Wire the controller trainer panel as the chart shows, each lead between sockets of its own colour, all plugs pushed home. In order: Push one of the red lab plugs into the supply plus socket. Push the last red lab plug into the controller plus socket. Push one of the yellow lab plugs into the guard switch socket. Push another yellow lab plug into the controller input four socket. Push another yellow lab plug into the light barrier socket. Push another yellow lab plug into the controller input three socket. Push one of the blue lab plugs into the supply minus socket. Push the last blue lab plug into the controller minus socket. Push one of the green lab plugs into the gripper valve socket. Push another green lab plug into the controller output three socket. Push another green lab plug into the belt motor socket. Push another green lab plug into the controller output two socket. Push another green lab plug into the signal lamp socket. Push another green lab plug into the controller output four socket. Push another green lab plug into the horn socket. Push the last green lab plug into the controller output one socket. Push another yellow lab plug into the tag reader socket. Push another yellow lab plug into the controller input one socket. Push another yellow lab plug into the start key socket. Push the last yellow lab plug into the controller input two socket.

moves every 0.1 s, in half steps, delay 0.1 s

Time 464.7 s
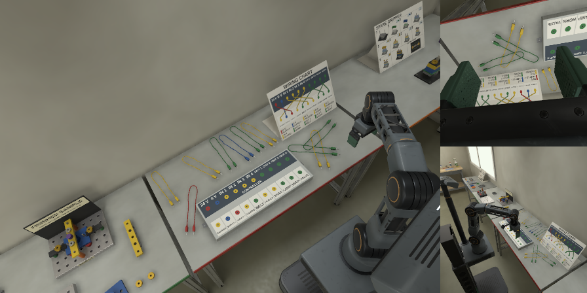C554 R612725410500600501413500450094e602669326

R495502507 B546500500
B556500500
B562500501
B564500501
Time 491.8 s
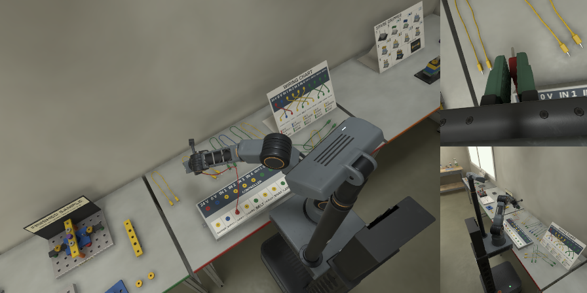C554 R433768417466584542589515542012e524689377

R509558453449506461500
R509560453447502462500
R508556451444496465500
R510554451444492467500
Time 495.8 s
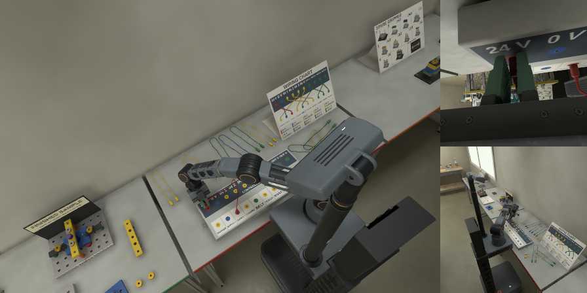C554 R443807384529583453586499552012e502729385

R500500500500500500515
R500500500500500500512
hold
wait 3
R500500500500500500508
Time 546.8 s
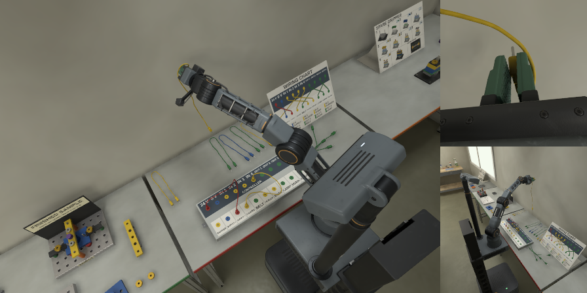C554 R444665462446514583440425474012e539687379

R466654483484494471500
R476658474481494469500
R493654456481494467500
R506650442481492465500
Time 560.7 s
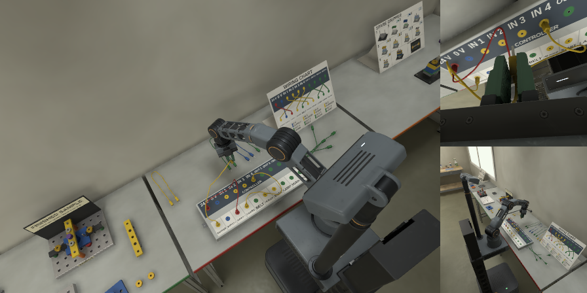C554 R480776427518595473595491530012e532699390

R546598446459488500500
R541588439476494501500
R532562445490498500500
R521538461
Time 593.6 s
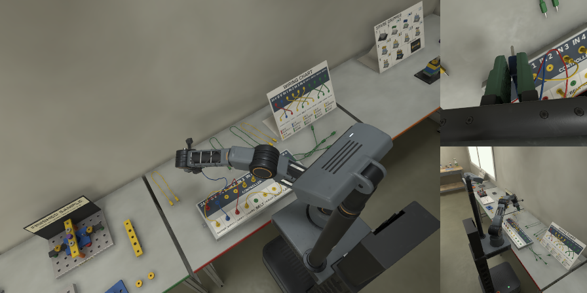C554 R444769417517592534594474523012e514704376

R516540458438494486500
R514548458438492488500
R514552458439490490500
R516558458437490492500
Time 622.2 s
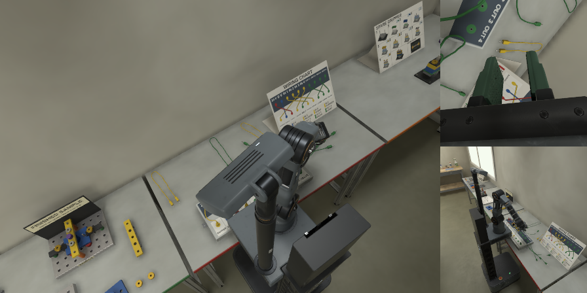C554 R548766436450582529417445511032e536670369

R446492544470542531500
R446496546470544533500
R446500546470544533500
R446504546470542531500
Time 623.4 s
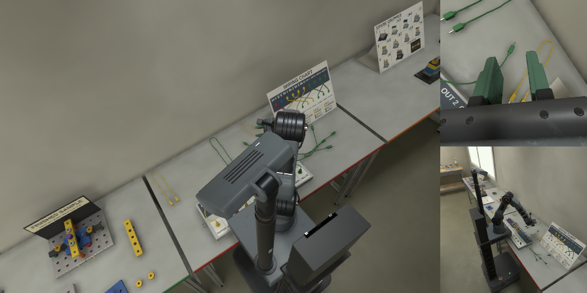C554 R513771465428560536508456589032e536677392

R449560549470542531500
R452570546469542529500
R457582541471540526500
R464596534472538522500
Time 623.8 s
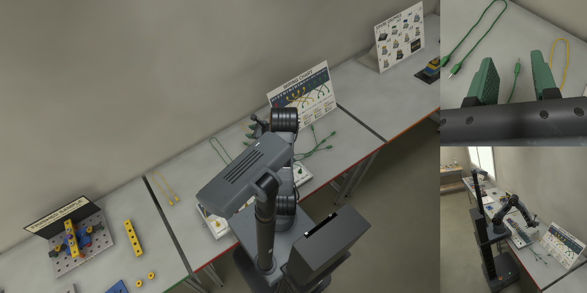C554 R503784475427552545542482589046e534685406

R472600522477532517500
R484582511486520509500
R495556503495510503500
R502528500498504500500
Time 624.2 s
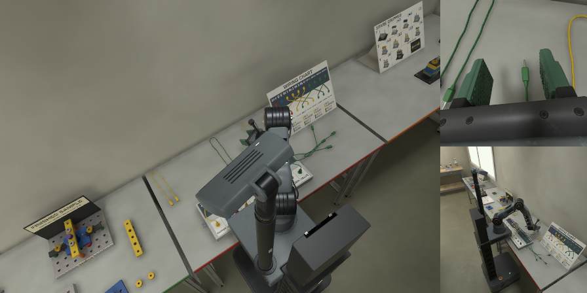C554 R497801480430551550558499581060e530698419

R502510500
hold
hold
R501514506500502500461
R504526509500504500500
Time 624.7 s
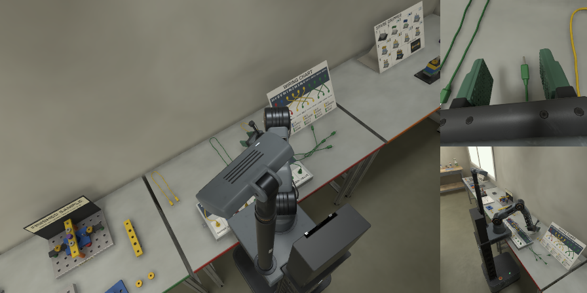C554 R497804480431551551559500581060e530700421

R505532513500504500500
R506532511500504500500
R504534507
R502534502
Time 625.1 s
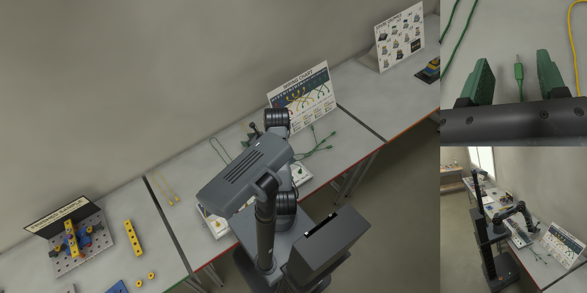C554 R498809482432551552561500579049e531706425

R500526500
R500520500
R500510500
hold
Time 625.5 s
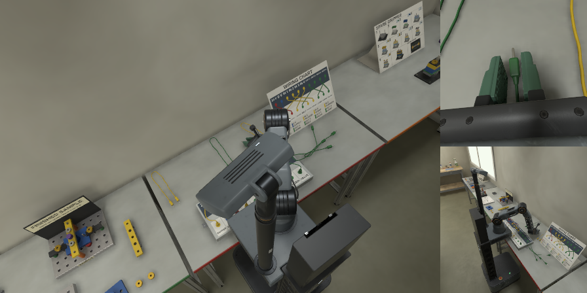C554 R499815483432551553561500579021e531710427

hold
R500500500500502500479
hold
hold
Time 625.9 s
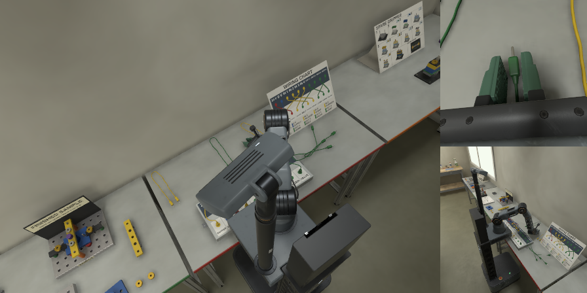C554 R499816483433551553562500578021e531711428

hold
hold
hold
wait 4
R500470500498498500500
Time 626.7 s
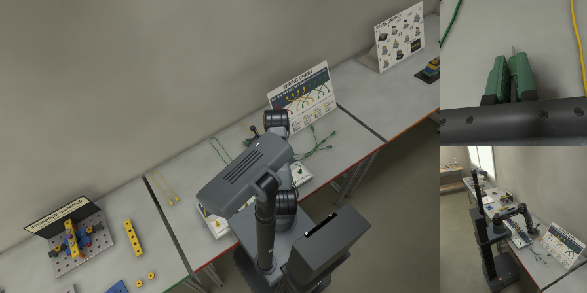C554 R499816483433551553562500578012e531711428

R500440498494498499500
R505418485484498491500
R510418471472496481500
R525440464466498472500
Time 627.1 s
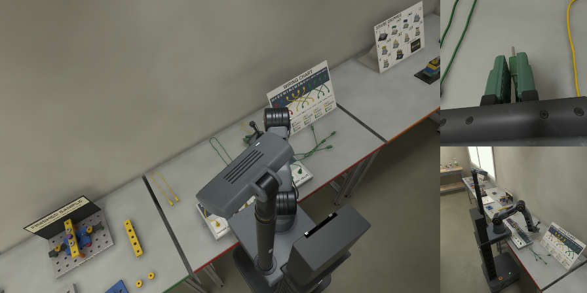C554 R499806481433556550561503579012e530701422

R539468463464504464500
R546484466468510464500
R547486468472512465500
R545486468476512470500
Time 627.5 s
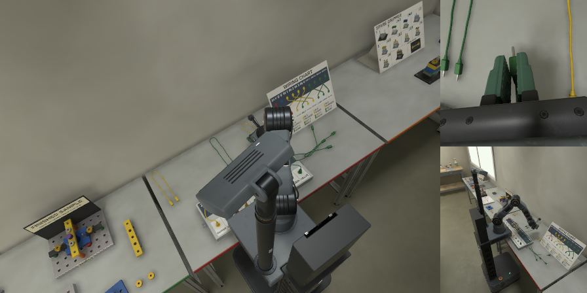C554 R506797474449579535564508576012e529687409

R541486469476512474500
R536484468473510479500
R534486467469508480500
R533490461461508479500
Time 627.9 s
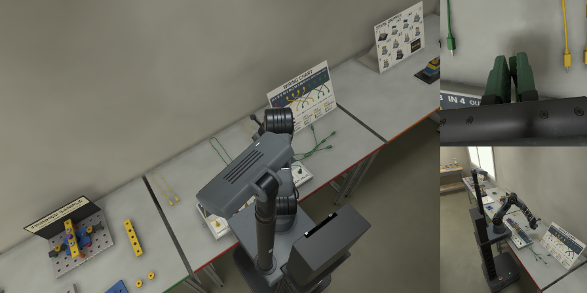C554 R514793467467592523572509569012e529682402

R534494456452508475500
R535496454447506468500
R536496456445504460500
R541496459448506454500
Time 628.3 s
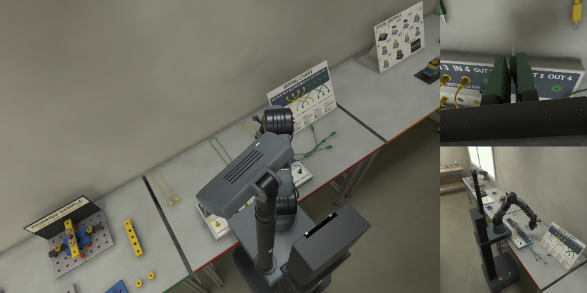C554 R521791458484599494577516561012e528682402

R547500460453506448500
R559516451461506449500
R566534444472504455500
R552540446484502471500
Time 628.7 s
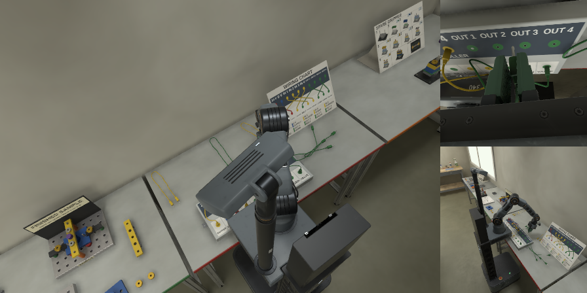C554 R530792449516591462584508553012e525687409

R530534459493502487500
R514520477
R504508491
hold
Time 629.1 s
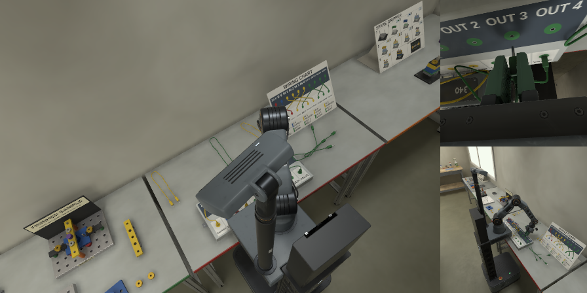C554 R538799441526585455586500551012e526690411

hold
R498510502
R498518502500500498500
R498520502
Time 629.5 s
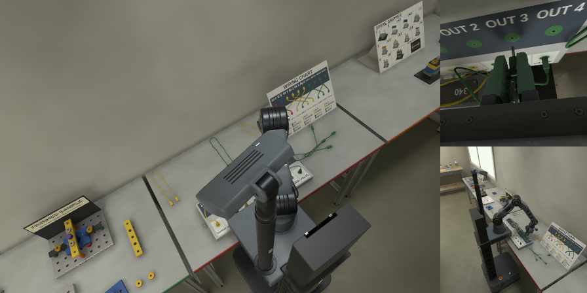C554 R538800441527585455586500551012e526690412

R500516500
R500514498
R500512498
R500508500
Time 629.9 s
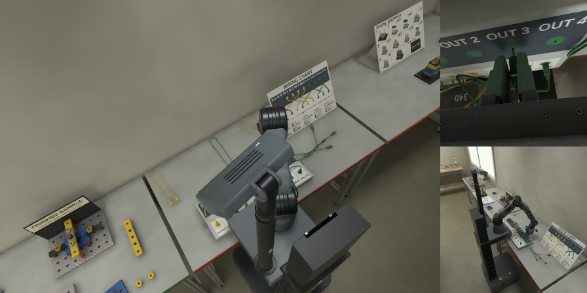C554 R538804441528585455586499551012e526692414

hold
hold
hold
R500510500
R500518500
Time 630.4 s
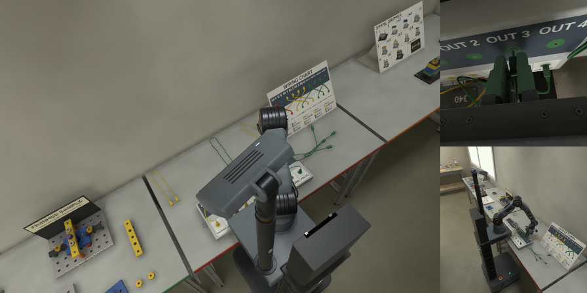C554 R538804441527585455586499551012e526693415

R500522500
R500522500
R500516500
hold
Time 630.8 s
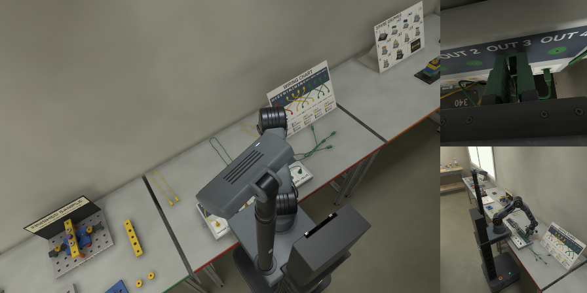C554 R538807441528584454586499551012e526695417

hold
R500500502500500500500
hold
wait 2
R500500502500500500515
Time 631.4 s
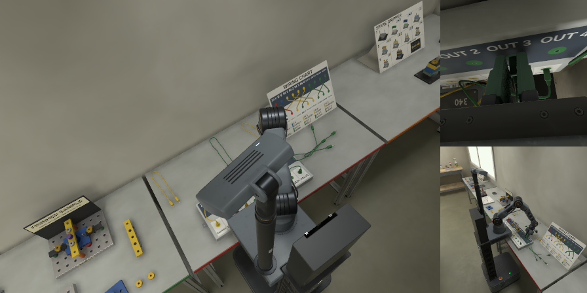C554 R538807441528584454586500551012e526695417

R500500502500500500512
hold
hold
hold
hold
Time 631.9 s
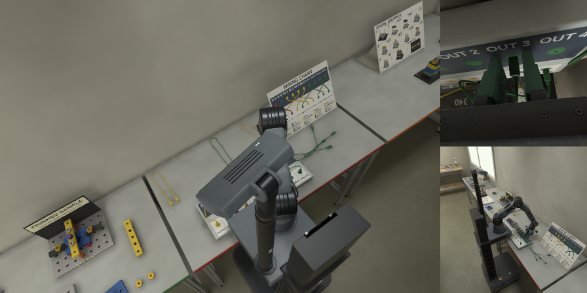C554 R538807441528584454586500551024e526695417

R496494503502500502508
R493476514502498502500
R485448526501494504500
R474414534497486507500
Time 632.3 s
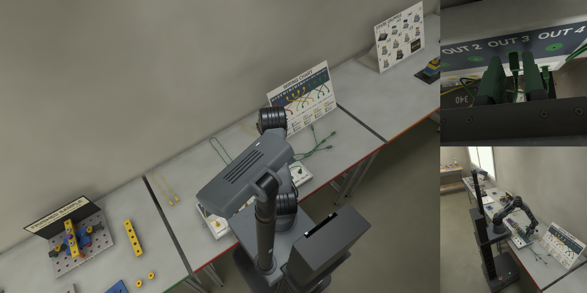C554 R537803443528585455585500552024e525694416

R464394532494476511500
R456390525489460518500
R454402516487450525500
R455420507485444528500
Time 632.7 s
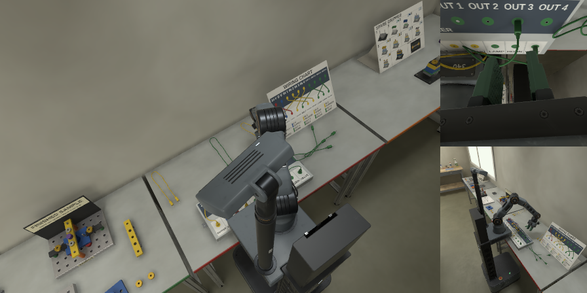C554 R529782449528586457571511569032e523686407

R458438503483442528500
R459452500481442526500
R461462500479444527500
R461470498477444527500
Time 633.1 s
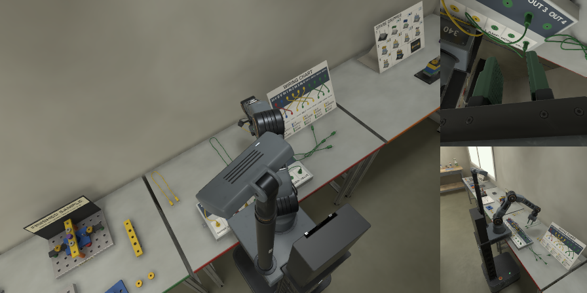C554 R520769449529587459533531589032e520681400

R461478498475444528500
R461486500473446526500
R463494499473446526500
R463498499471446526500
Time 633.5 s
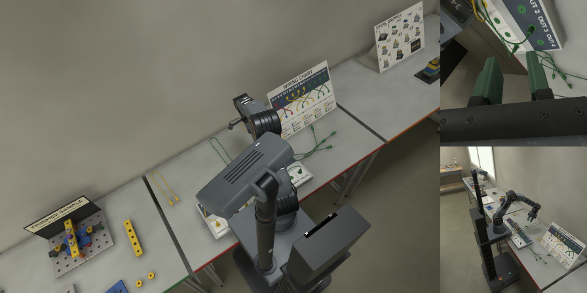C554 R512765449529584455489550586032e517682400

R463500499471448526500
R461504500469450527500
R461508500469450527500
R463512497467450527500
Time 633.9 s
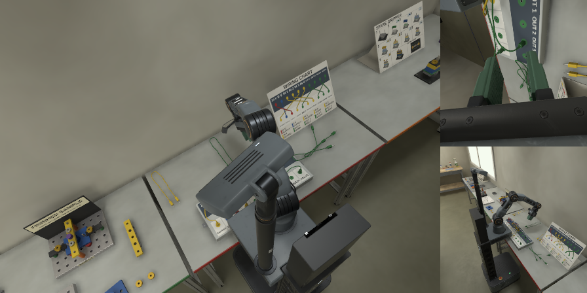C554 R504765449532580449449560562032e513685403

R465516497467452529528
R463520499465454530500
R462526502463454530500
R462534502461454530500
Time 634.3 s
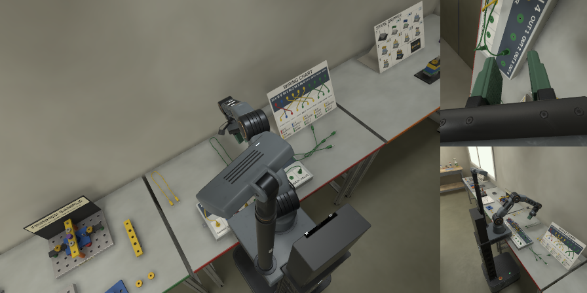C554 R496769449535574442421556525039e508690408

R464542501461456530500
R464548501461458530500
R463556499459460531500
R463566497458462533500
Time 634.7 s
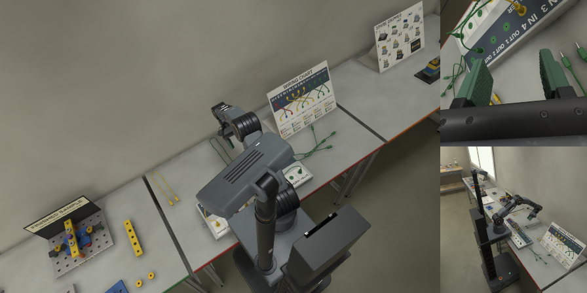C554 R488778449539564434409538483060e501701416

R467578497458464533500
R470592494459466531500
R476594491466474525500
R486578493481484516500
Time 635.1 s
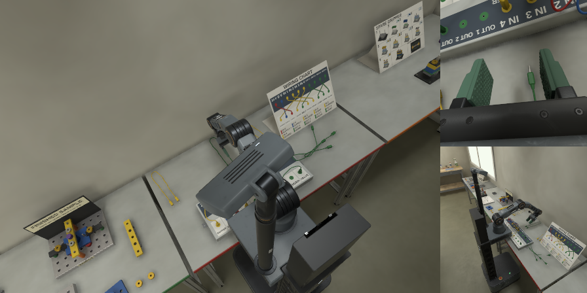C554 R481795448544553427412508453060e493718423

R495550495493494507500
R500524498498498502500
hold
hold
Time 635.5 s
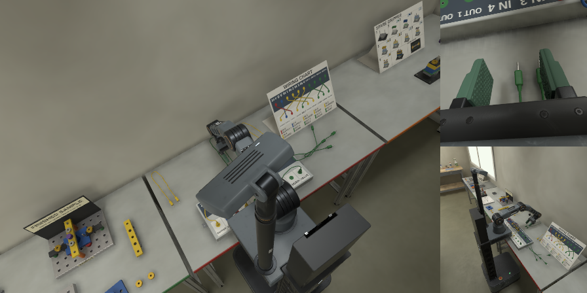C554 R480804447545551426415500448060e490729425

hold
R500512502502502500461
R499524504502504502500
R497530507500504502500
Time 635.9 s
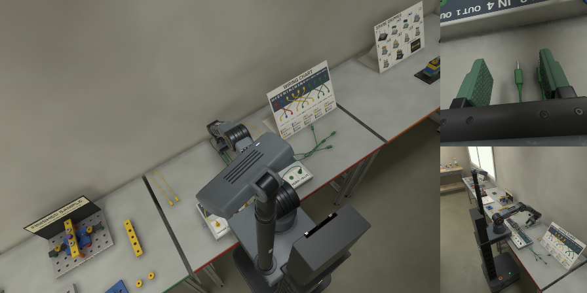C554 R480806448544551426414501449060e490729425

R497530507500504500500
R498532502
R500534500
R500528500
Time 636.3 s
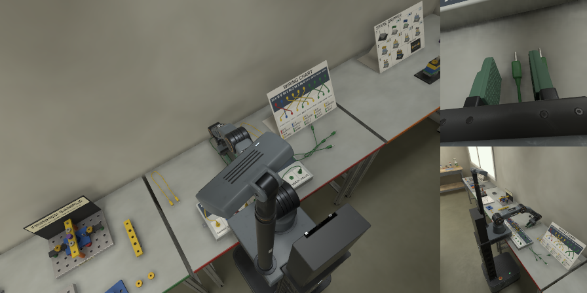C554 R480812449542551425413500451033e491736426

R500520500
R500510500
hold
hold
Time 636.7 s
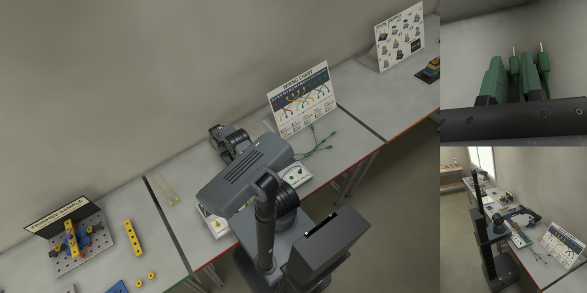C554 R480816449543551426413500451021e490739427

R502502498
R502504498500500502479
hold
R500502500
hold
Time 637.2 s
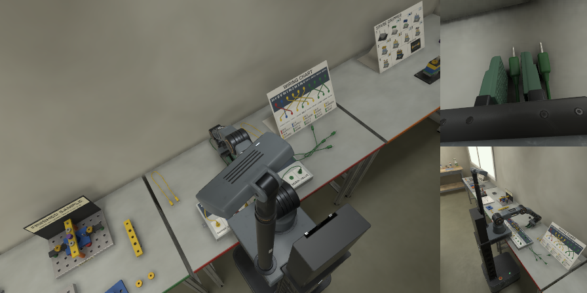C554 R480816448542552426413500451021e490739427

hold
hold
hold
hold
R500488500
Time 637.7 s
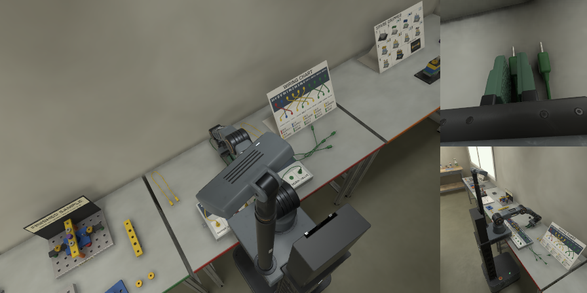C554 R480816449542552426413500451012e490739427

R500472500
R500440500
R502412498
R501382494504500501500
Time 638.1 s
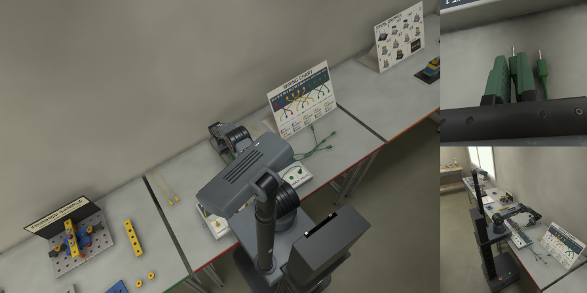C554 R480808448542552426413500451012e491734426

R502364487509498504500
R500354480513498505500
R501352475516498507500
R501354473518496511500
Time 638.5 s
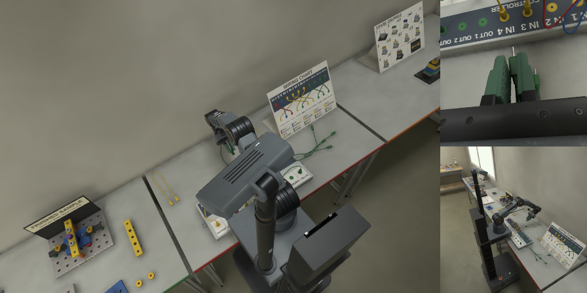C554 R480780445541559431414501450012e494710418

R503354473521496514500
R503354473526496515500
R501356473530496518500
R499358476533496520500
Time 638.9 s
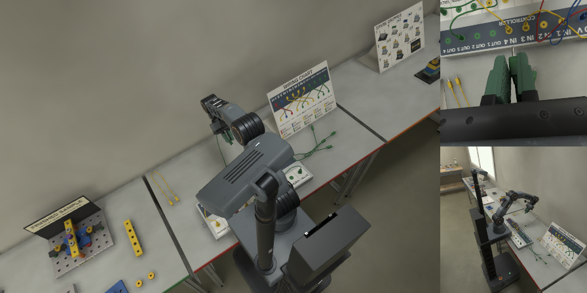C554 R481750439536574444415501447012e502687402

R499360476535496521500
R499364476535496521500
R499366476535496523500
R498374480535496523500
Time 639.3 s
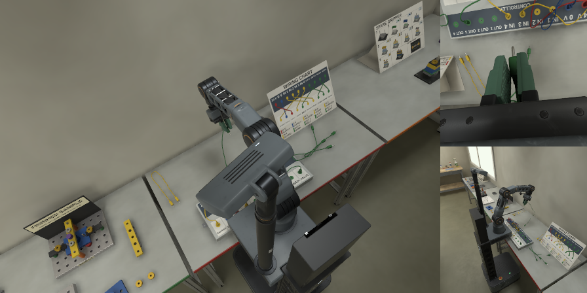C554 R481721434524591466417502445012e513674382

R495384485533496522500
R483410489526494519500
R468436492519490514500
R448468496512486508500
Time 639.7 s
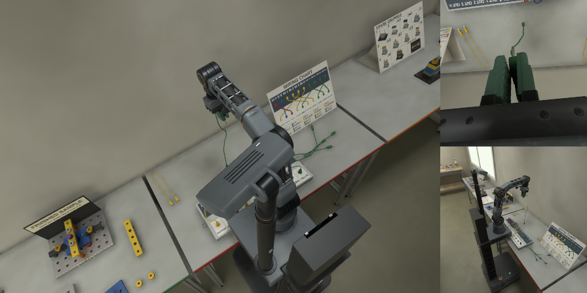C554 R478699430511599488419501442012e520670370

R432488498507484503500
R416502499510486500500
R406506501520492500500
R404510501533502499500
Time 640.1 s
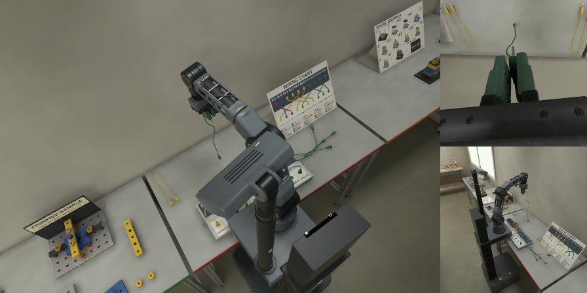C554 R464696430510599497425505434012e515671372

R402512502543512499500
R403514504551518502500
R401514506557520507500
R401512506560522516500
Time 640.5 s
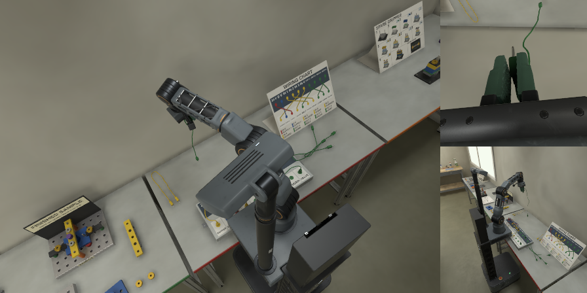C554 R443699431511596527419525446012e507673373

R401506506562520524500
R407502505564516532500
R420502506563514536500
R446514507557508537500
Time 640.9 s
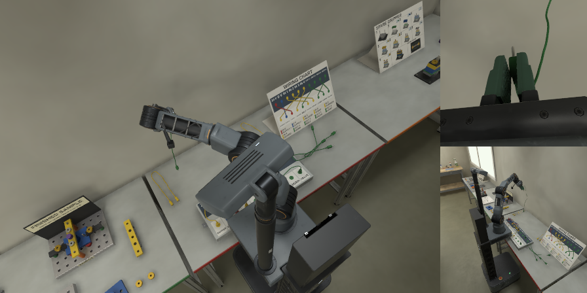C554 R423700432503577564408528471012e500675370

R477530507550502535500
R513556503541496530500
R541582502532490526500
R562602502519486521500
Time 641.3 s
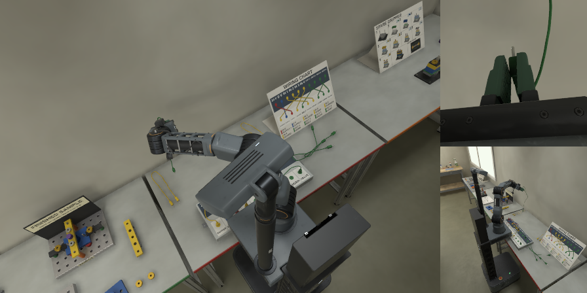C554 R421708433489550586403513479012e504673365

R574612501506486519500
R582616500495486517500
R586618499487488517500
R589620498480492514500
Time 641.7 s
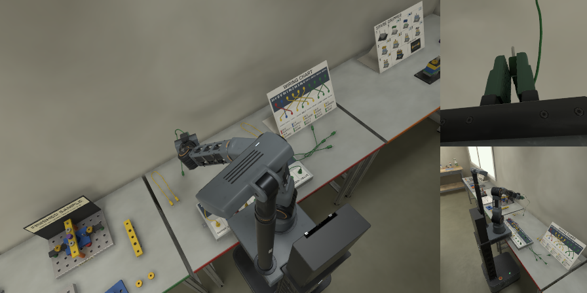C554 R436731433473544586405501470012e517670362

R589620498474498511500
R589616498467504507500
R584610503464508505500
R570592514469514506500
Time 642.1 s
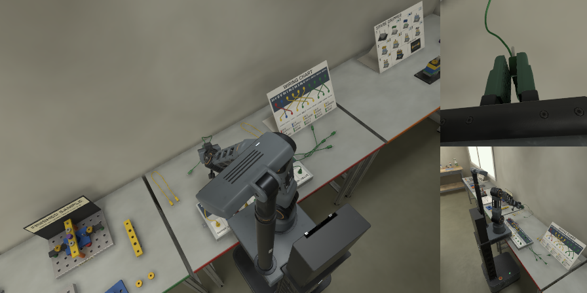C554 R454756433468557576405488470012e521669362

R552570526473516508500
R529538521485512505500
R512512508494504501500
hold
